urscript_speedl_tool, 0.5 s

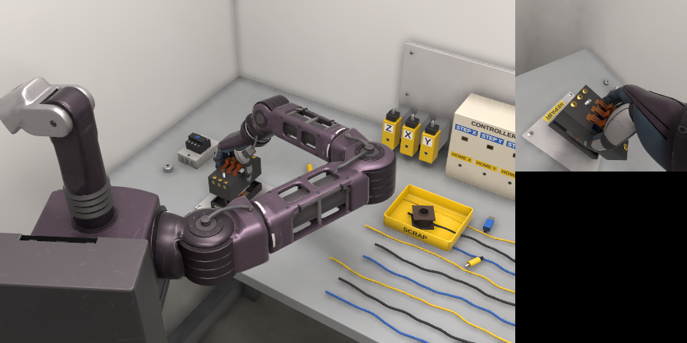R -90 964 1180, 0 100 -2, -83 1 56, 53, tips 13 6 104, 18 71 105, 4 72 105, -11 71 102, -22 71 91. Base. Camera 1042, -3 63 77, 100 4 0

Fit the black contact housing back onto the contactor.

speedl(in_tool([0.001, 0.001, 0.023, 0.00, 0.00, 0.00]), a=5)
rq_move(134)
set_thumb([0.000, 0.000, 0.000])
set_index([0.000, 0.000, 0.000])
set_middle([0.000, 0.000, 0.000])
set_ring([0.000, 0.000, 0.000])
set_little([0.000, 0.000, 0.000])
set_base([0.000, 0.000, 0.000])
